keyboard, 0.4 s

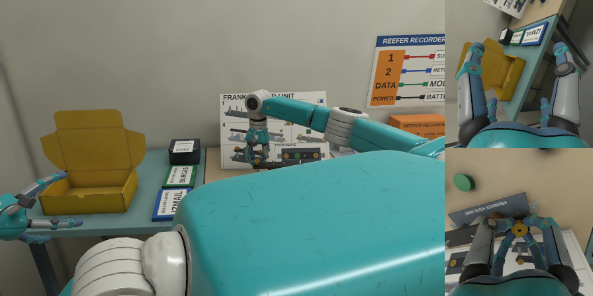R 110 454 931, 0 100 0, -51 0 86, 20, tips 0 -16 122, 18 0 122, 0 17 122, -15 0 122. L -366 349 517, 38 37 85, 87 19 -46, 126, tips 0 73 123, 73 0 123, 0 -73 123, -73 0 123. Base. Camera 532, -1 40 92, 100 3 0

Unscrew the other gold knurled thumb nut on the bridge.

R> f1 w1 q4 z7 thumb 0 -15 5 index 17 0 7 middle 1 19 9 ring -18 0 7
